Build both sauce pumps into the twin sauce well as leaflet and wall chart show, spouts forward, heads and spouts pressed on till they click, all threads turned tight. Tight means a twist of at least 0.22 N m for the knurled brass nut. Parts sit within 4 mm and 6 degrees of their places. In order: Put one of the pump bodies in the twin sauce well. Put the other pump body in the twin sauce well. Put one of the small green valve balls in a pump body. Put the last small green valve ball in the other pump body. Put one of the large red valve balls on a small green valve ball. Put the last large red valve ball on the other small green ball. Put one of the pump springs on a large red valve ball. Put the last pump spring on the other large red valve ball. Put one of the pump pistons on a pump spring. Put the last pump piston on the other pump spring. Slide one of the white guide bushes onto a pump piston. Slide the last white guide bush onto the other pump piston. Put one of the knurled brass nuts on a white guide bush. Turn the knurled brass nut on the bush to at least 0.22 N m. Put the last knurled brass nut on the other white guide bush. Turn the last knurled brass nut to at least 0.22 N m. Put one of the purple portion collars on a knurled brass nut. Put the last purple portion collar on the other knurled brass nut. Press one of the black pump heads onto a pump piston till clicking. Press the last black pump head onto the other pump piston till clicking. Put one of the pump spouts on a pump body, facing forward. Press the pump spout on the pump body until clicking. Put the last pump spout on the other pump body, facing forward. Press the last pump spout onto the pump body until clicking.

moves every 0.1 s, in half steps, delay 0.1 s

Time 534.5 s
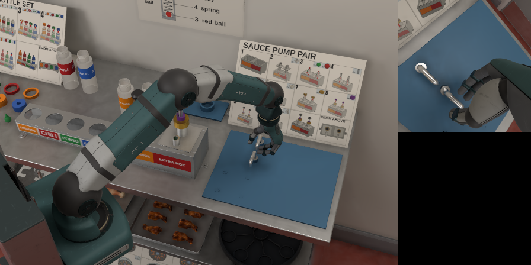C546 R537816541443580518576560476026t515526624i521567625m504568626e482712490

hold
hold
R500520500
R500538500
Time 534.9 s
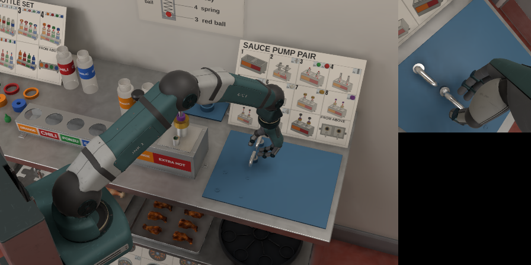C546 R537818540443580519576560474026t515526624i521567625m504568626e482713490

R497542501
R494530503t500505500i500496500m500494499
R489520503500498500500
R490514501m500494500
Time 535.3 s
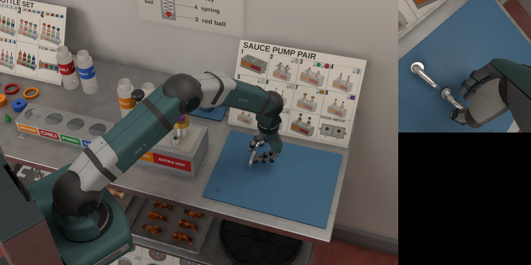C546 R537825541443580519576560474025t515527624i521567625m504567626e484716492

Rt500504500i500496500m500496500
Rt500504500i500496500m500496500
Ri500496500m500495500
Rt500504500i500496500m500495500
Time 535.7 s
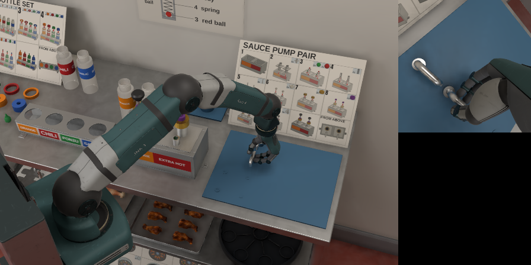C546 R536826541443580519576560475015t516532624i521563625m504561625e483717492

Rt499504500i500496500m500495500
R500500500t499500500i500495500m500501500
Rt500504499i500498500m500498499
Rt501512496i499495498m500496498
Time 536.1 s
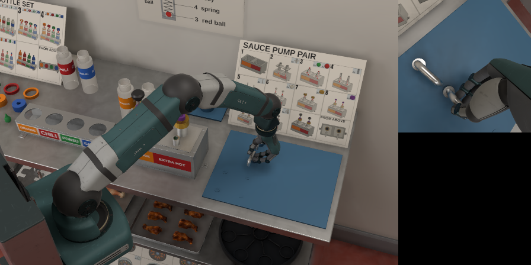C546 R536826541443580519576560475009t515533625i522558626m504557626e483717492

Rt502519493i499491496m500493497
Rt502519493i499490496
R500498500t502519494i499489496m501492497
R500486500t501518494
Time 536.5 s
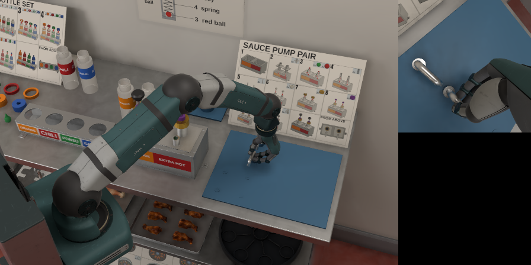C546 R536826541443580519576560475006t516536624i521558625m504557626e483717492

R498472499
R490454497500502500500
R477440491500504500500
R454430484500508500500
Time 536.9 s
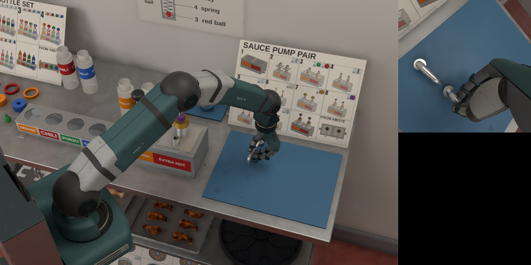C546 R535823541443580519576560475006t516536624i521558625m505556626e482713491

R430428477499508502500
R410430475499508502500
R404438478498508503500
R400444481498510503500
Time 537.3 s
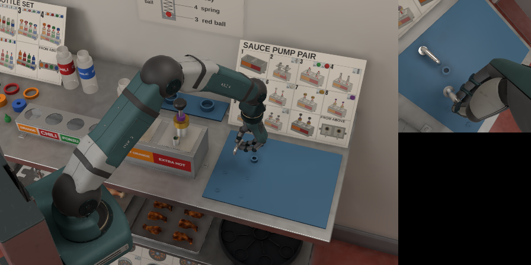C546 R522807537444580522574560471006t516536624i521558625m505556626e471696486

R398448484498508503500
R393452488496506502500
R391454492496504502500
R391458496
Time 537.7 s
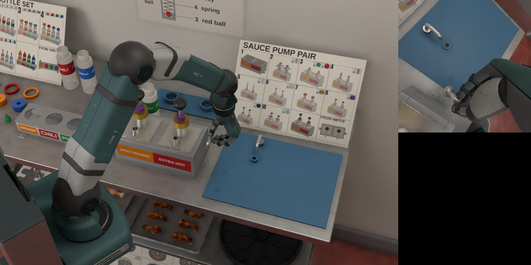C546 R501796534445580525572561465006t516536624i521558625m505556626e457683480

R389460500496500502500
R389464504496498502500
R390468510496496502500
R390472514497492501500
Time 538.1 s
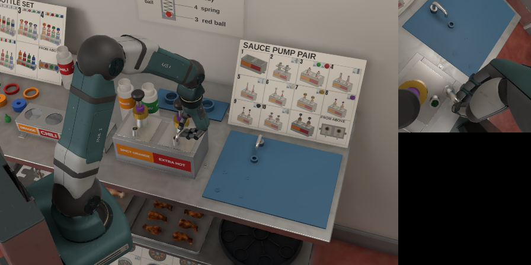C546 R478788534444579524571561464006t516536624i521558625m505556626e442674474

R389474519497488501500
R389478523497486501500
R391486529497484501500
R400500532497484501500
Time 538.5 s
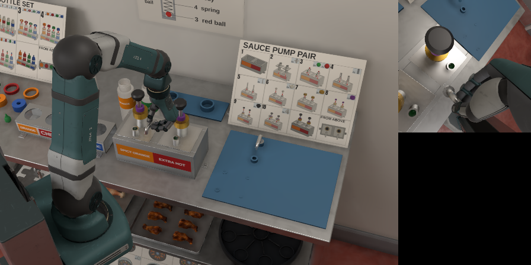C546 R455783538443580519573560468006t516536624i521558625m505556626e432671470

R416512532497484501500
R448524525
R479532520
R501536519500498500500
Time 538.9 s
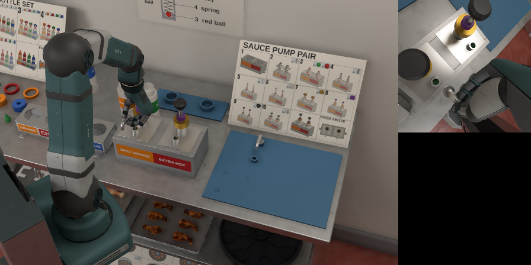C546 R438785544441580512576560474006t516536624i521558625m505556626e428672474

R508536518
R506524513
hold
hold
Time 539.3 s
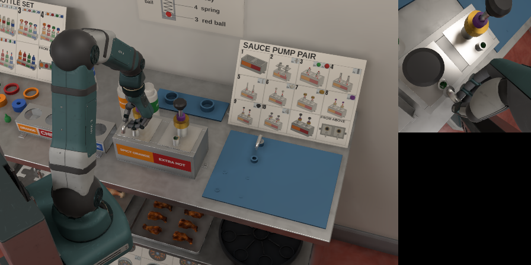C546 R438792548441580511576560475006t516536624i521558625m505556626e429674480

hold
R503504511
R507510520500496500500
R507510516
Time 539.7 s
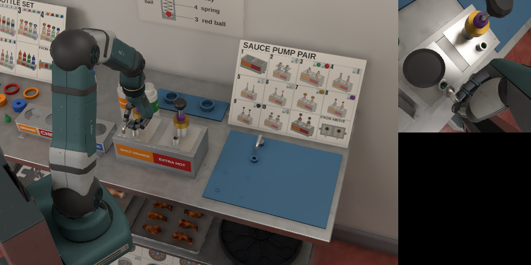C546 R439792548441580512576560475006t516536624i521558625m505556626e430675481

R503508506
R500506500
R499508497
R500508500
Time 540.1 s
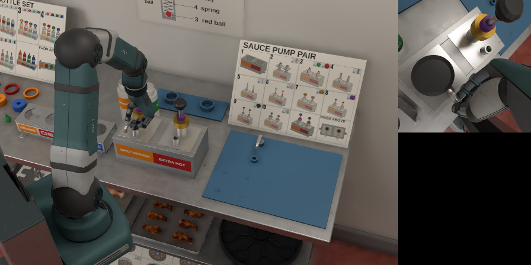C546 R439794550440580510576560476006t516536624i521558625m505556626e430676484

R500508500
R500508500
R501508498
R500506500
